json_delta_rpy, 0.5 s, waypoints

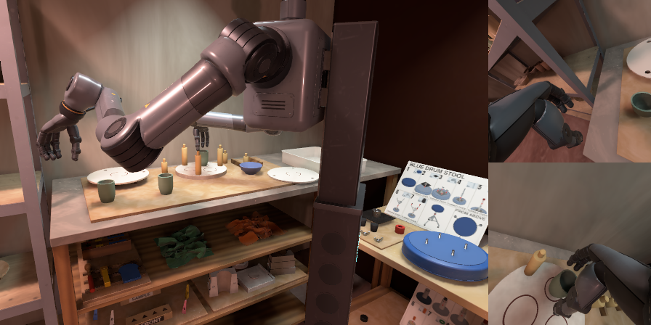R 608 -452 934, -1 1 -100, 39 -92 -1, 75, tips 16 1 124, 28 92 125, 6 92 125, -17 92 121. L 665 213 1021, -1 0 -100, -98 -17 1, 49, tips 17 -14 124, 27 -80 125, 6 -80 125, -16 -80 121. Base. Camera -170 816 1240, 38 -89 -25, -92 -39 2

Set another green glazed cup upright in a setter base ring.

{"right": {"position": {"x": 29.9, "y": 192.5, "z": 8.7}, "rotation": {"roll": 0.2, "pitch": 0.0, "yaw": 21.6}, "thumb": {"thumb_x": 0.2, "thumb_y": -0.1, "thumb_z": 0.0}, "index": {"index_x": -0.1, "index_y": 0.2, "index_z": 0.0}, "middle": {"middle_x": 0.0, "middle_y": 0.2, "middle_z": 0.0}, "ring": {"ring_x": -0.4, "ring_y": 0.2, "ring_z": 0.0}}, "left": {"position": {"x": 0.2, "y": 0.6, "z": -0.2}, "rotation": {"roll": 0.0, "pitch": -0.1, "yaw": 0.1}, "thumb": {"thumb_x": 0.1, "thumb_y": -0.3, "thumb_z": 0.0}, "index": {"index_x": -0.1, "index_y": -0.3, "index_z": 0.0}, "middle": {"middle_x": 0.0, "middle_y": -0.1, "middle_z": 0.0}, "ring": {"ring_x": -0.3, "ring_y": -0.2, "ring_z": 0.0}}}
